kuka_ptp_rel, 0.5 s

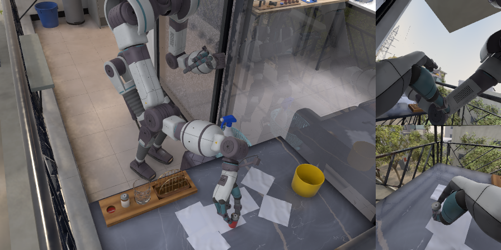R joints 62 12 5 75 -31 -84 99, 889 -519 778, 49 -10 -86, -21 -98 0, 13, tips 21 34 153, 23 79 155, 9 55 84. L joints 12 13 -11 137 106 -59 -25, 347 -58 1002, -31 -94 -16, -59 32 -75, 119, tips 21 14 152, 30 -130 154, 6 -130 154. Torso joints 418. Base. Camera 1095 -1163 1767, -42 63 -65, 80 59 5

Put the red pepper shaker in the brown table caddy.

R: PTP_REL {A1 -7.33, A2 4.39, A3 4.53, A4 15.71, A5 6.51, A6 -5.00, A7 -9.19}
R: GRIP(0.0)
R: SET_middle({middle_x 0.1, middle_y 1.1, middle_z -3.9})
L: PTP_REL {A1 0.01, A2 0.00, A3 0.04, A4 -0.06, A5 0.07, A6 -0.03, A7 -0.02}
